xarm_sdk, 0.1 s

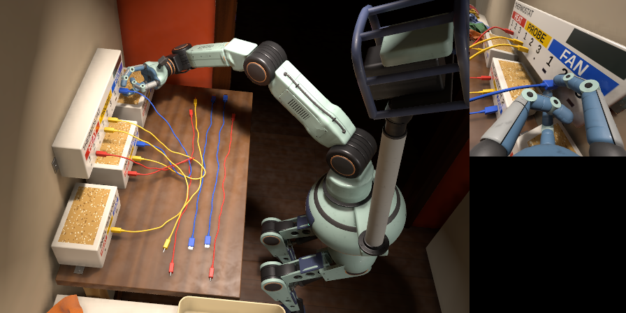R 668 -143 192, 62 78 0, 78 -62 -1, 28, tips 0 27 97, 17 10 145, -17 9 144. Base. Camera 345 938 1129, -2 -67 -74, -100 -5 7
arm.set_servo_cartesian([668.0, -143.0, 191.8, -111.5, -89.4, -16.8])
arm.set_gripper_position(166)
arm.move_thumb(0.0, 26.8, 97.2)
arm.move_index(16.9, 9.7, 144.9)
arm.move_middle(-16.7, 9.3, 144.5)
base.move(0.0, 0.0, 0.0)

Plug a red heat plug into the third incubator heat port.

arm.set_servo_cartesian([665.0, -149.4, 192.8, -111.5, -89.4, -16.9])
arm.set_gripper_position(165)
arm.move_thumb(0.0, 26.8, 98.5)
arm.move_index(17.0, 9.9, 145.0)
arm.move_middle(-16.7, 9.2, 145.3)
base.move(0.1, 0.0, 0.0)
